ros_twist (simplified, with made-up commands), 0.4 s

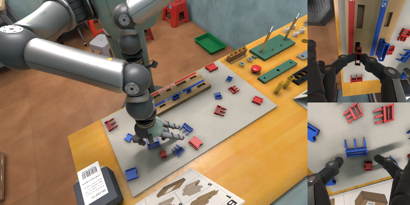R 583 -186 59, 0 2 -100, 30 95 2, 60, tips 0 -40 145, 23 101 131, 0 38 147, -23 102 129. L 386 -135 89, 14 -10 -98, 99 1 14, 4, tips 0 10 144, 23 -85 142, 0 -11 146, -23 -78 145. Base. Camera 841 -244 646, -56 20 -80, 48 87 -12

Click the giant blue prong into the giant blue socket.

right_twist: {linear: {x: -0.001, y: -0.002, z: -0.008}, angular: {x: -0.02, y: 0.00, z: 0.04}}
right_gripper: {position: 0.061}
right_thumb: {thumb_x: 0.000, thumb_y: 0.000, thumb_z: 0.000}
right_index: {index_x: 0.000, index_y: 0.000, index_z: 0.000}
right_middle: {middle_x: 0.000, middle_y: 0.000, middle_z: 0.000}
right_ring: {ring_x: 0.000, ring_y: 0.000, ring_z: 0.000}
left_twist: {linear: {x: -0.002, y: -0.003, z: -0.006}, angular: {x: 0.00, y: 0.00, z: 0.00}}
left_gripper: {position: 0.000}
left_thumb: {thumb_x: 0.000, thumb_y: 0.000, thumb_z: 0.000}
left_index: {index_x: 0.000, index_y: 0.000, index_z: 0.000}
left_middle: {middle_x: 0.000, middle_y: 0.000, middle_z: 0.000}
left_ring: {ring_x: 0.000, ring_y: 0.000, ring_z: 0.000}
cmd_vel: {linear: {x: 0.000, y: 0.000}, angular: {z: 0.000}}
